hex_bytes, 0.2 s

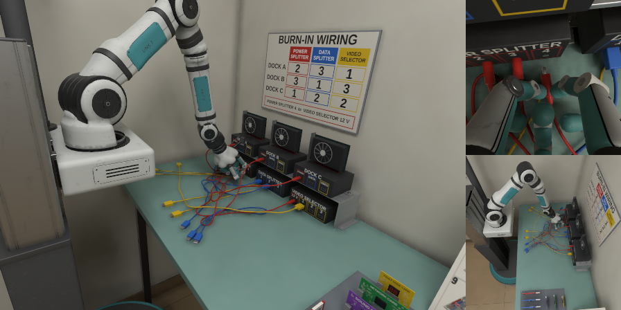R 45 485 1025, 49 83 27, -30 45 -84, 21, tips 0 -7 142, 18 3 141, 16 22 108, 12 -17 93, -25 -9 108. Base. Camera 1305, 2 36 93, 100 -6 0

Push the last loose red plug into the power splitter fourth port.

815810802800800800E3C800800800800800800800800800800800800800800800800800800
